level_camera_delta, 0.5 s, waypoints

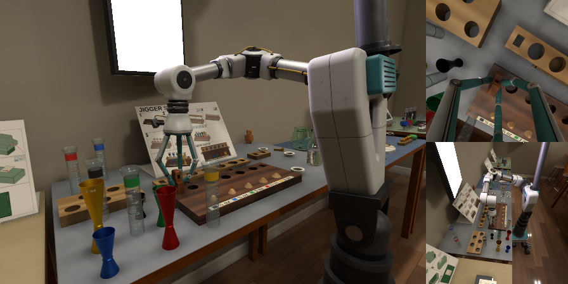R -109 253 624, -5 100 -4, 81 6 59, 13, tips 0 -18 199, 6 8 197, -6 8 197. Base. Camera 308, -1 21 98, 100 3 0

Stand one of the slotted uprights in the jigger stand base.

R500500500500500499506t500497500i503502501m498501500 B500500500
